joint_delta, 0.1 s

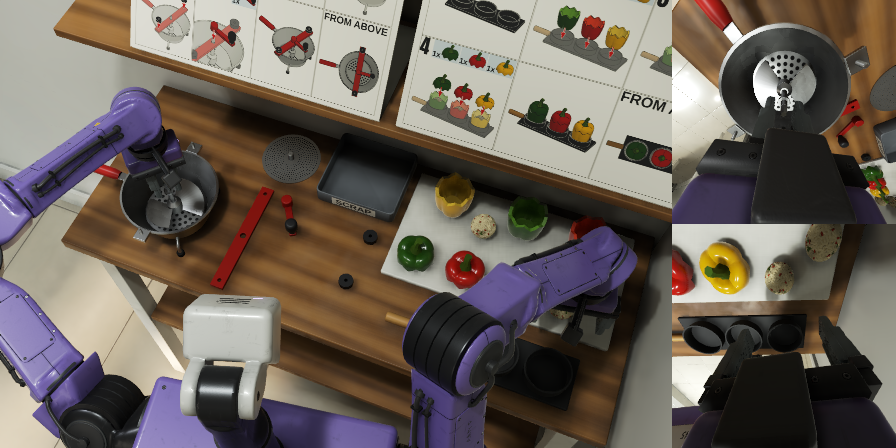R joints 163 -10 -32 115 39 -66 -23, 408 -398 108, 0 0 -100, 0 -100 0, 94. L joints 139 53 42 94 -32 -101 95, 520 335 111, 0 0 -100, 59 -81 0, 26. Torso joints 616. Base. Camera -131 -185 1268, 48 15 -87, 22 -97 -4

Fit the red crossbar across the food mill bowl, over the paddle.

L532490502499540463497500 B500500500
